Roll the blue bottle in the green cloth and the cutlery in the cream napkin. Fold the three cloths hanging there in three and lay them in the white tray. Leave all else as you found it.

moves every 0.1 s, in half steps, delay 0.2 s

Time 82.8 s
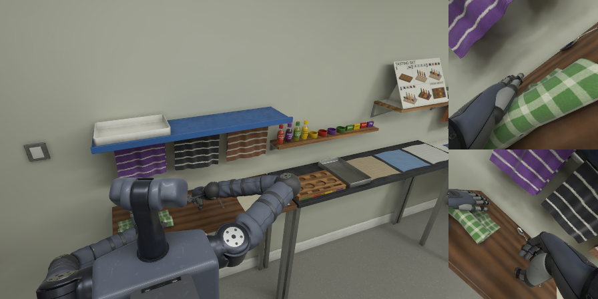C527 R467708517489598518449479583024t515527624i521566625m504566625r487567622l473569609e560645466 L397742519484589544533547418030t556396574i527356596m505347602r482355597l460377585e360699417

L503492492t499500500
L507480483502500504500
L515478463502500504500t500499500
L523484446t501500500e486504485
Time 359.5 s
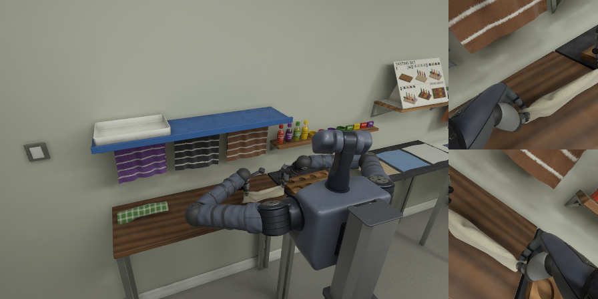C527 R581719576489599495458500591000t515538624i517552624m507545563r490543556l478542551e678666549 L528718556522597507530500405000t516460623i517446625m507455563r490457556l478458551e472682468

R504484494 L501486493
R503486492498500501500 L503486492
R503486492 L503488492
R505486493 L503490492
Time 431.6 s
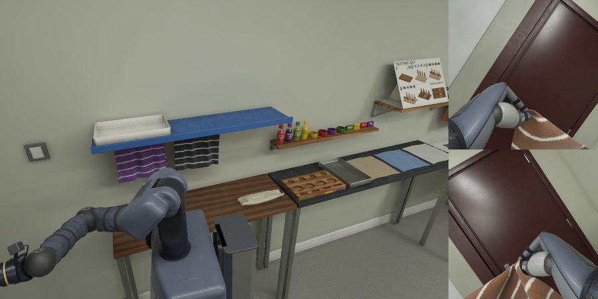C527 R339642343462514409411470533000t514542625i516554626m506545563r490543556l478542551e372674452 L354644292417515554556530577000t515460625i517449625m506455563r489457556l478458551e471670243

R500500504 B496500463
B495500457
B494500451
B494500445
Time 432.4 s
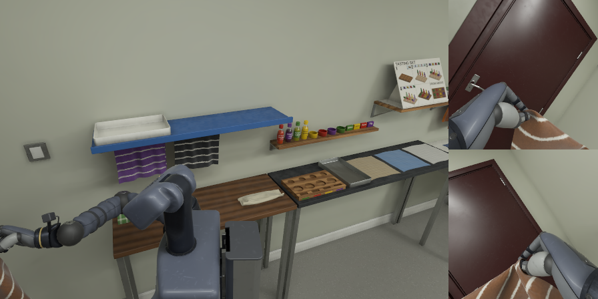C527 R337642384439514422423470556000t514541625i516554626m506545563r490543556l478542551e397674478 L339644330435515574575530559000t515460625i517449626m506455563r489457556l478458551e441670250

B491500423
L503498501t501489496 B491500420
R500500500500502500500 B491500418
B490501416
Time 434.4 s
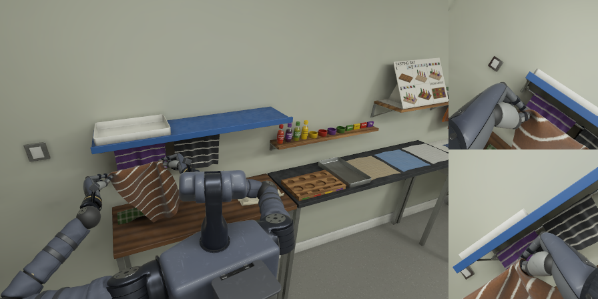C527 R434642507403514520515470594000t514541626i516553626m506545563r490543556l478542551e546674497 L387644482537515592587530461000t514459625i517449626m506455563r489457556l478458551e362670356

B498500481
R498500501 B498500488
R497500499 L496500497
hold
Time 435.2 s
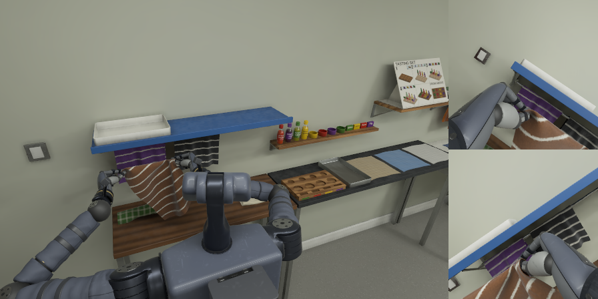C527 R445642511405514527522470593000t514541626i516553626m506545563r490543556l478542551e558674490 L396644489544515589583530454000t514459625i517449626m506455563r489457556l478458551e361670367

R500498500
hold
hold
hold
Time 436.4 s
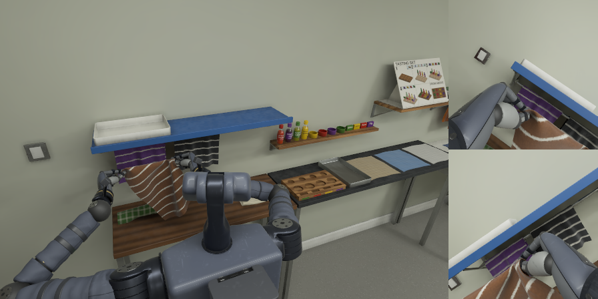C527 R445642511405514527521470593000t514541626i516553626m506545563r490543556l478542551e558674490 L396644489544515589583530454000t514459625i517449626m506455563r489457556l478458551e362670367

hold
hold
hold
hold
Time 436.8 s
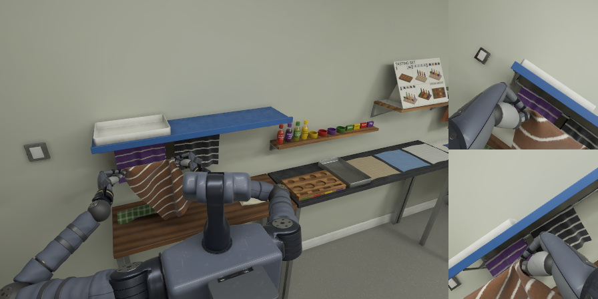C527 R445642511405514527521470593000t514541626i516553626m506545563r490543556l478542551e558674490 L396644489544515589583530454000t514459625i517449626m506455563r489457556l478458551e362670367

hold
hold
hold
hold
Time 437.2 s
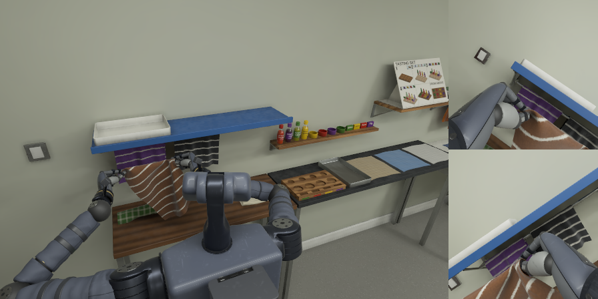C527 R445642511405514527521470593000t514541626i516553626m506545563r490543556l478542551e558674490 L396644489544515589583530454000t514459625i517449626m506455563r489457556l478458551e362670367

R500496500 L500496500
R500490500e500490500 L500488500e500490500
R500480500e500478500 L500480500e500478500
R502470499e502470499 L502470499e500468500
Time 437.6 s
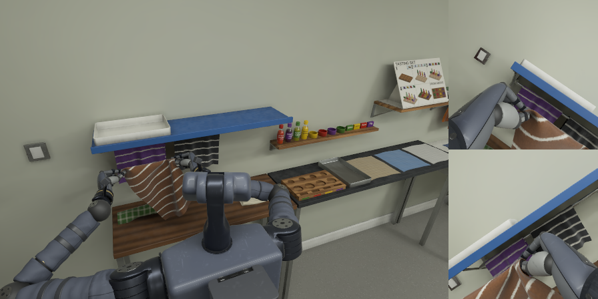C527 R445642511405514527521470593000t514541626i516553626m506545563r490543556l478542551e558674490 L396643489544515589583530454000t514459625i517449626m506455563r489457556l478458551e361670367

R502460499e500462500 L502462499e500462500
R502452499e498456501 L502454499e500458500
R500450500e498454501 L500450500e499456503
R500452500e498456501 L500450500e501456502
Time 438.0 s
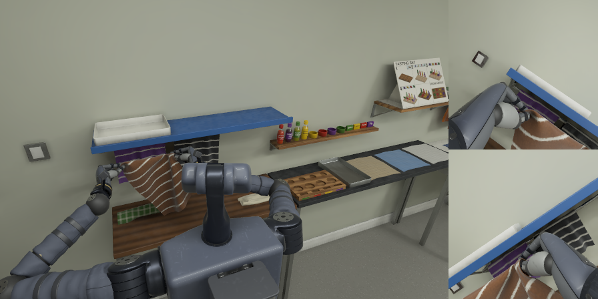C527 R445634511405514527521470593000t514541626i516553626m506545563r490543556l478542551e558667490 L396636489544515589583530454000t514459625i517449626m506455563r489457556l478458551e361663368

R500454500e498456501 L500454500e500456500
R500460500e500458500 L500460500e499458498
R502460499e500460500 L500460500e499460498
R502462499e500462500 L500462500e500462500
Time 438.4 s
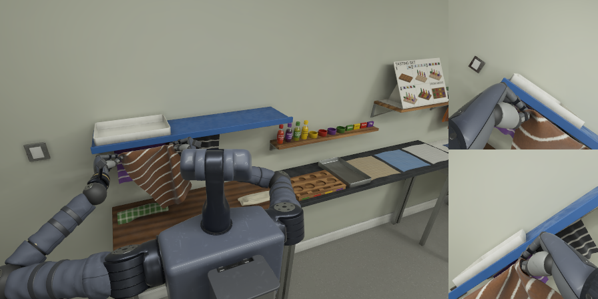C527 R445624511405514527521470593000t514541626i516553626m506545563r490543556l478542551e557657491 L396625489544515589583530454000t514459625i517449626m506455563r489457556l478458551e361654368

R500464500e500464500 L500464500e500464500
R500464500e500464500 L499464498e500464500
R500466500e500466500 L501466497e501466497
R500462500e500464500 L502462499e500464500
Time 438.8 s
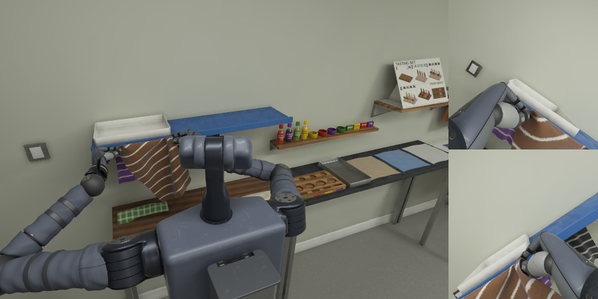C527 R445615511405514527521470593000t514541626i516553626m506545563r490543556l478542551e557649491 L396617489544515589583530454000t514459625i517449626m506455563r489457556l478458551e361645368

R502460499e500462500 L500460500e501462502
R502462499e500462500 L500462500e500462500
R500464500e500464500 L500464500e500464500
R500464500e500464500 L502464499e500464500
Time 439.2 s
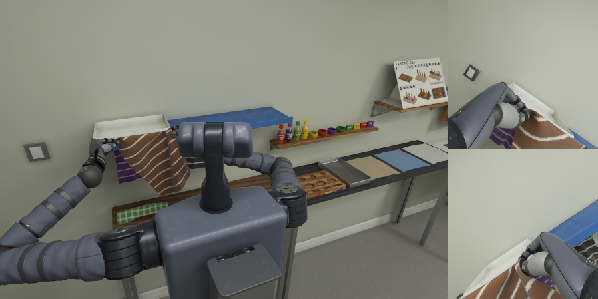C527 R445607511405514527521470593000t514541626i516553626m506545563r490543556l478542551e557641491 L396609489544515589583530454000t514459625i517449626m506455563r489457556l478458551e361637368

R500464500e500464500 L500466500e500464500
R500464500e500464500 L500464500e500464500
R500462500e500462500 L500462500e500462500
R502462499e500462500 L502462499e500462500
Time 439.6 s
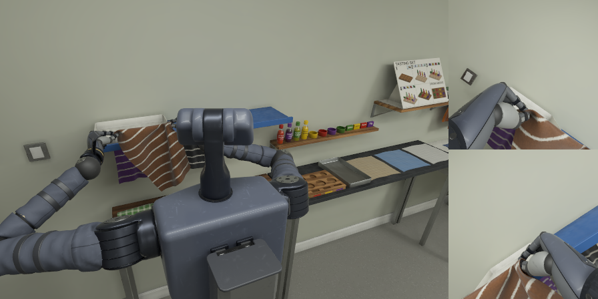C527 R445599511405514527521470593000t514541626i516553626m506545563r490543556l478542551e557633491 L396601489544515589583530454000t514459625i517449626m506455563r489457556l478458551e361629368

R502464499e500464500 L502464499e500464500
R500466500e500466500 L500464500e500466500
R500466500e500466500 L500466500e500466500
R499468498e500466500 L500468500e500466500
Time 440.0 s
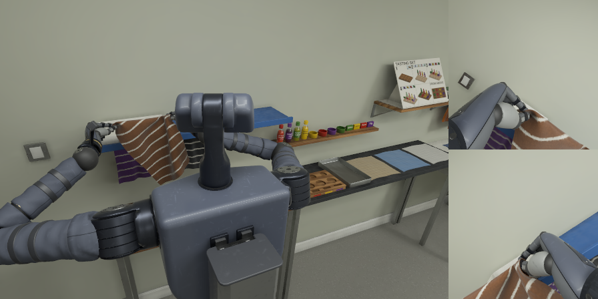C527 R445592511405514527521470593000t514541626i516553626m506545563r490543556l478542551e557625491 L396594489544515589583530454000t514459625i517449626m506455563r489457556l478458551e361621368

R500468500e500466500 L500468500e501466497
R502470499e502468499 L500470500e501466497
R502480499e504476498 L502480499e501472497
R500490500 L502490499
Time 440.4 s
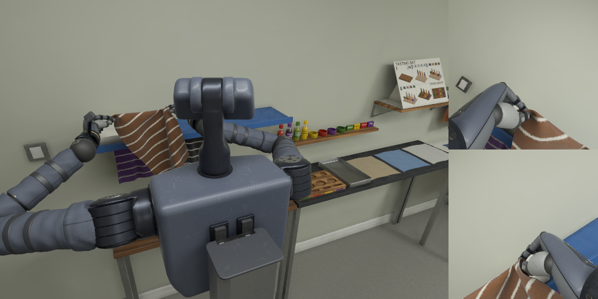C527 R445584511405514527521470593000t514541626i516553626m506545563r490543556l478542551e557617491 L396586489544515589583530454000t514459625i517449626m506455563r489457556l478458551e361613368

R500498500
hold
hold
hold
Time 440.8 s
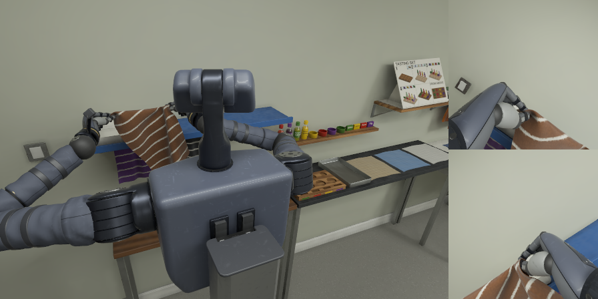C527 R445582511405514527521470593000t514541626i516553626m506545563r490543556l478542551e558614490 L396584489544515589583530454000t514459625i517449626m506455563r489457556l478458551e361610367

hold
R497492499 L500486500
R494484501503500501500 L496474502
R492478502 L493460504
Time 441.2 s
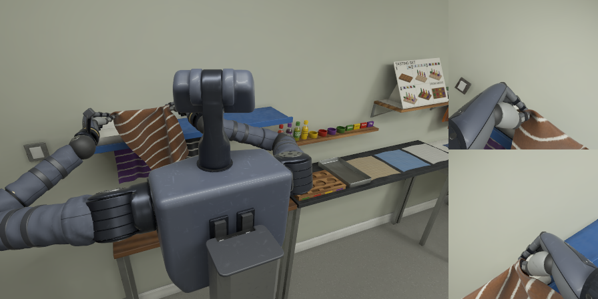C527 R445582511405514527521470593000t514541626i516553626m506545563r490543556l478542551e558614490 L396584489544515589583530454000t514459625i517449626m506455563r489457556l478458551e361610367

R490474503503502501500 L492452506500502500500
R489470501503502501500 L492446506
R489470501504502503500 L492446506
R490472503504502503500e487480504 L494446505
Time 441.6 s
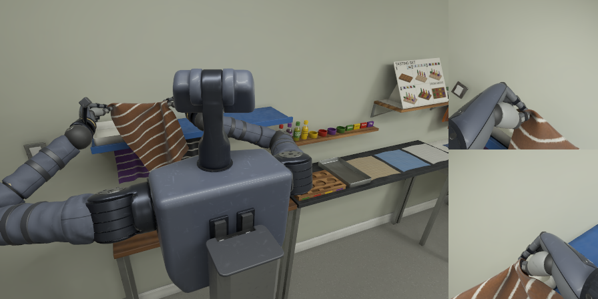C527 R443577511405513528522468592000t514541626i516553626m506545563r490543556l478542551e555612491 L395575490544515588583530453000t514459625i517448626m506455563r489457556l478458551e361607370

R488472504 L494446505500502500500
R488472504503500501500 L494446505
R489470501505502502500 L492446506e499474516
R489472501 L492448506
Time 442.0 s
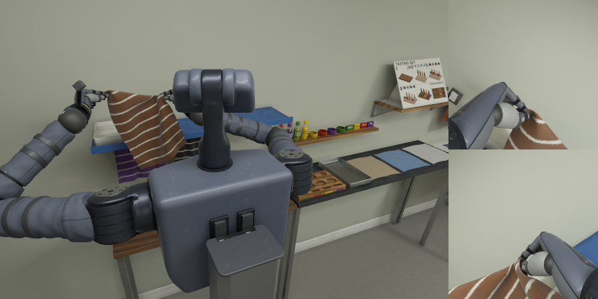C527 R440571512405511529523466591000t514540626i516553626m506545563r490543556l478542551e551608492 L393563491545515588582530452000t514459625i517448626m506455563r489457556l478458551e361603374

R489472501503502501500 L492448506
R489472501504500500500 L492448506500502500500
R490472503504500500500 L492446506
R490472503504502503500 L494446505
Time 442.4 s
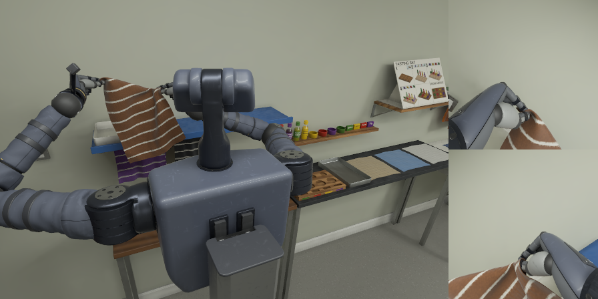C527 R438565513405510530525464590000t514540626i516553626m506545563r490543556l478542551e548605492 L391552493546515588582530452000t514459625i517448626m506455563r489457556l478458551e361598378

R490472503504502503500 L494446505
R489472501e482478500 L492446506
R489470501503502501500e485476501 L492446506500502500500
R490470503505502502500e485480501 L492448506e506472522
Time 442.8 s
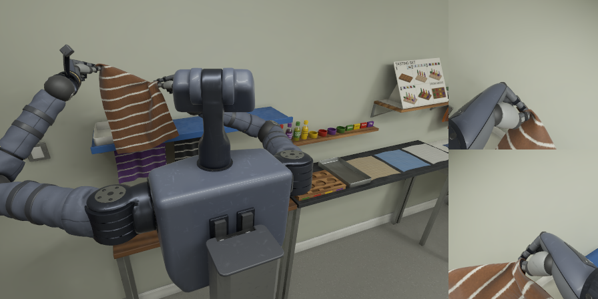C527 R435559513405508531526461589000t514540626i516553626m506545563r490543556l478542551e544603493 L390540494546515587582530451000t514459625i517448626m506455563r489457556l478458551e362593384

R489474501 L494450505e507470519
R492480502503500501500 L496460504
R496486502 L496474502
R498492501
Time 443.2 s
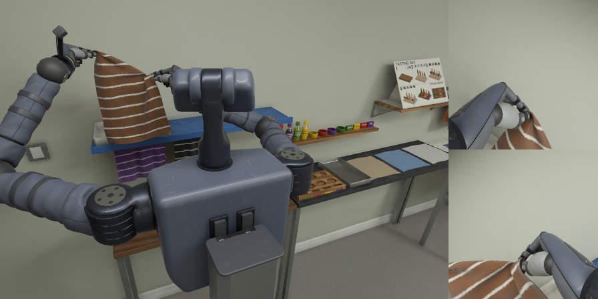C527 R433553513405507532527459587000t514540626i516553626m506545563r490543556l478542551e541598493 L388529496547515587581530450000t514459625i517448626m506455563r489457556l478458551e363587388

L500496500
hold
hold
hold
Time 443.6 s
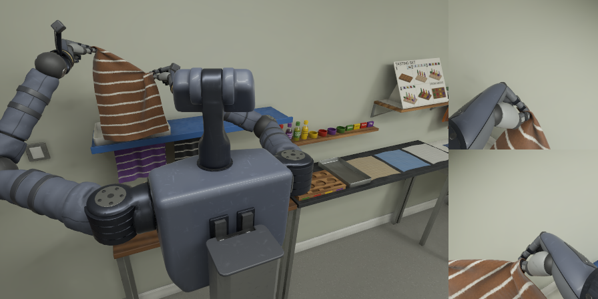C527 R432551514406506532527459587000t514540626i516553626m506545563r490543556l478542551e540597493 L388527496547515587581530451000t514459625i517448626m506455563r489457556l478458551e364586390

hold
hold
hold
hold
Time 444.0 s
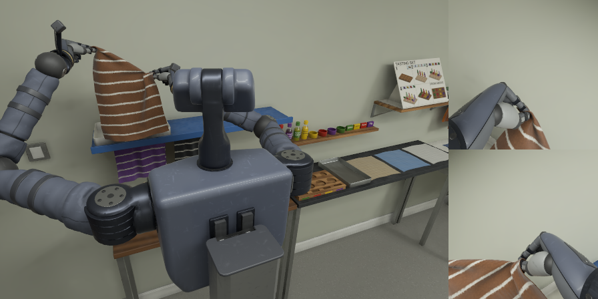C527 R432551514405506532527459587000t514540626i516553626m506545563r490543556l478542551e540597493 L388527496547515587582530451000t514459625i517448626m506455563r489457556l478458551e364585390

hold
hold
hold
R498498505 L496498506
R493498512 L493496512
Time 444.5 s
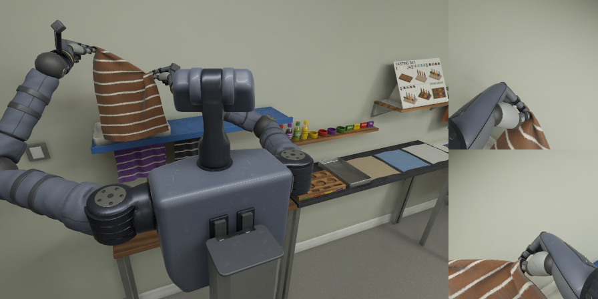C527 R432552514405506532527459587000t514540626i516553626m506545563r490543556l478542551e540597493 L388527496547515587582530451000t514459625i517448626m506455563r489457556l478458551e364586390

R489498519 L490496521
R486498525 L486496525
R484498526 L485496528
R486498525500502500500e488494499 L485494528503502501500
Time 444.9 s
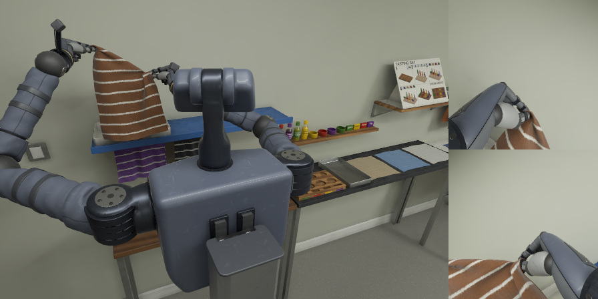C527 R431551516405506532527459587000t514540626i516553626m506545563r490543556l478542551e539597492 L386526499547515587581530451000t514459625i517448626m506455563r489457556l478458551e365585392

R486496525e491492500 L486496525
R486496525e488494499 L486496525500500500500
R486498525e488498499 L486496525
R486500527e488500499 L486498527
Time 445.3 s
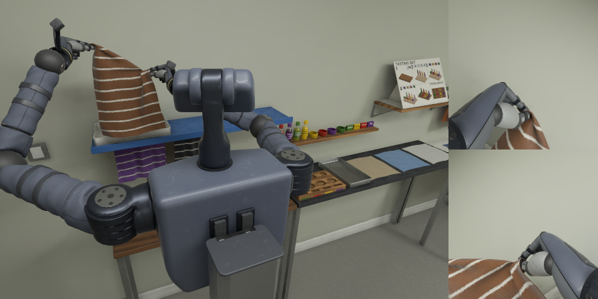C527 R427551522406506533528459587000t514540626i516553626m506545563r490543556l478542551e536596492 L383525505548514586581531450000t514459625i517448626m506455563r489457556l478458551e366585396

R486502527e488500499 L487500529
R486500527e488498499 L487498529
R487500529e488498499 L488498526
R489500528501500502500e488498499 L488500526
